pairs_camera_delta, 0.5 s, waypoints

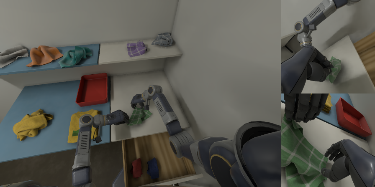R -20 105 796, 5 62 78, -97 -16 19, 32, tips 14 23 124, 22 71 126, 3 69 126, -13 70 122, -28 71 109. L -88 182 684, 47 39 79, -81 54 22, 0, tips 13 -46 121, 22 -49 125, 4 -46 125, -13 -47 122, -28 -49 109. Base. Head -10 52. Camera 1490, 0 -61 -79

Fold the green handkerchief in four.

R: position x=+0 y=+9 z=+10 rotation rx=+0.1 ry=+0.0 rz=+0.1 grip=-1 thumb thumb_x=+1 thumb_y=+0 thumb_z=+1 index index_x=-1 index_y=-1 index_z=+0 middle middle_x=+1 middle_y=+1 middle_z=-1 ring ring_x=+0 ring_y=+1 ring_z=+0 little little_x=+0 little_y=+2 little_z=+0 | L: position x=+0 y=+0 z=+0 grip=+1 thumb thumb_x=+7 thumb_y=-31 thumb_z=-19 index index_x=-3 index_y=+23 index_z=-13 middle middle_x=+1 middle_y=+11 middle_z=-6 ring ring_x=+0 ring_y=+0 ring_z=+0 little little_x=+0 little_y=+0 little_z=+0 | base forward=+0 left=+0 turn_left=+0.0
